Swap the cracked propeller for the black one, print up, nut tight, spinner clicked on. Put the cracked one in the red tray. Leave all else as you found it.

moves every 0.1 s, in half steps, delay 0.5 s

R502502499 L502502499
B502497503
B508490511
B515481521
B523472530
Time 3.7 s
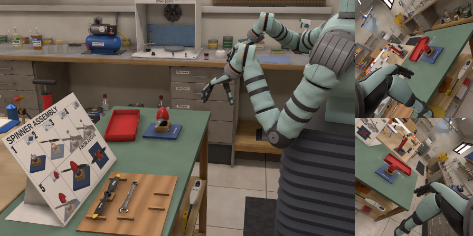C521 R566593657500600500409500541081t513490603i518589604m503589605e640580691 L536610581500600499591500459080t513510603i518411604m503411605e582623533

B529465539
B534459546
B539454550
B541452553
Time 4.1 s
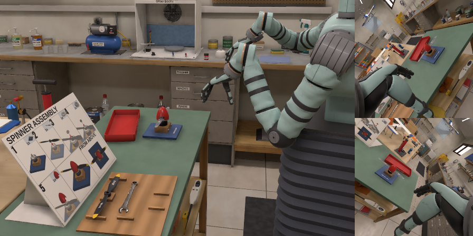C521 R562593658500600501408500538081t513490603i518589604m503589605e634580696 L534610582500600500593500462080t513510603i518411604m503411605e582623536

B541452554
B539454552
B536457548
B532462542
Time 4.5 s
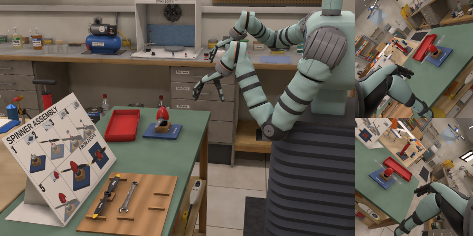C521 R543593671500600500403500525081t513490603i518589604m503589605e610580717 L525610591500600499597500475080t513510603i518411604m503411605e579623551

B526469534
R509494487 B519477525
B511486515
hold
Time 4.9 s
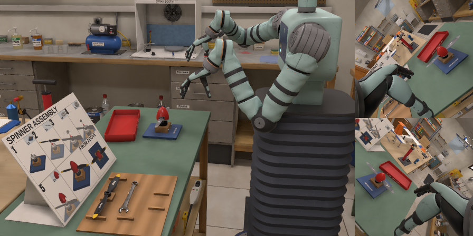C521 R518594681500600500400500509081t513490603i518589604m503589605e577580737 L514610599501600499600499491080t513510603i518411604m503411605e574623568

hold
hold
hold
hold
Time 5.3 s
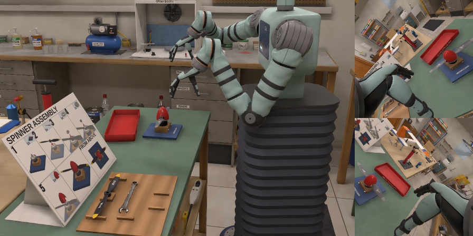C521 R504595686501600499400501501081t513490603i518589604m503589605e558578745 L506611604501600499600499499080t513510603i518411604m503411605e571624576

hold
hold
hold
R506498492
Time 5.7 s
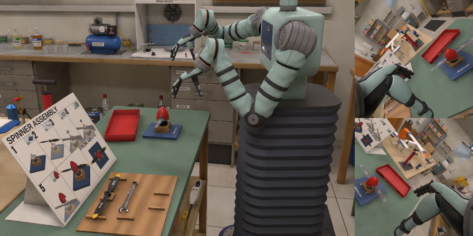C521 R506593683500600500400500501081t513490603i518589604m503589605e559579745 L508610601500600500600500499080t513510603i518411604m503411605e571624576

Lm500502500
Li498500500m500517498
Li496500500m500540486
Li496500500m501547466
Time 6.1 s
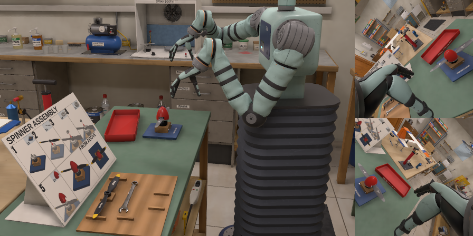C521 R505594684500600500400500501081t513490603i518589604m503589605e559579745 L507610603501600499600499499080t513510603i518411604m503411605e571624576

Li497500500m502533462
Lm502514472
hold
hold
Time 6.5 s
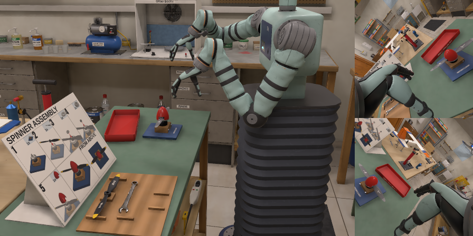C521 R505594684500600500400500501081t513490603i518589604m503589605e559579745 L507610602500600499600500499077t513510603i516411604m503430602e571624576

R500506490t500501500i500499500m500499500 L494506485t500499500i500501500e480494474
R494514481500502500500t500503501i500498501 L484514467500502500500t500494501i500506501e471492435
R486526466500504500500t500517504i500489503m500494501 L471524437t500491499i500511497e465484385
R481536455500506500500t500502501i500498501m500497500 L459532413502502500500t500488494i500515489e475476364
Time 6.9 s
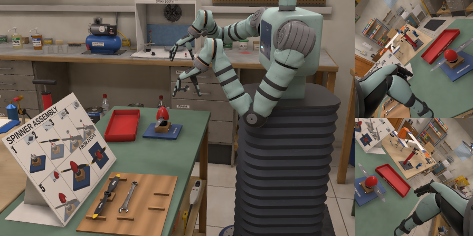C521 R505594684500600500400500501081t513490603i518589604m503589605e559579745 L508610602500600499600500499060t513510603i513411604m505463564e571624576

R478542448500506500500 L452538398502504501500t500487488i500513487e490474379
R475544446500506502500 L450540392500504502500t500489488i500510490e504474403
R476546450500506502500 L450542392500504502500t500489492i500510496
R476544450500506502500 L449544395502504501500t501489496i501510499
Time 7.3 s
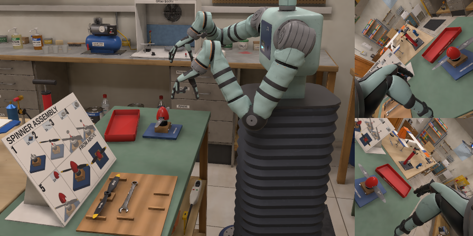C521 R503597681500600500400500503080t513494605i518586605m503588605e556582741 L504613595501600499600499498051t513505604i513418605m506464563e567623561

R476546448500506500500 L449548395500504502500t501490499i501505500
R475546446500506500500 L448550393500504502500t500496499i500504500
R476546448500506502500 L448552393500504502500
R476546448500508502500 L449552397500504502500t500501500
